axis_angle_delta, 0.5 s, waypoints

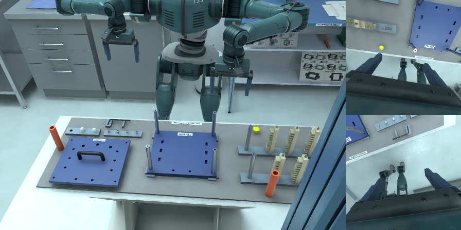R 355 -217 262, 0 0 -100, 0 -100 0, 110. L 500 221 250, 0 0 -100, 0 -100 0, 110. Base. Camera 1362 205 901, -72 -16 -67, -18 98 -4

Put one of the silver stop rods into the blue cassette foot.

base: 2.6 -0.1 0.9
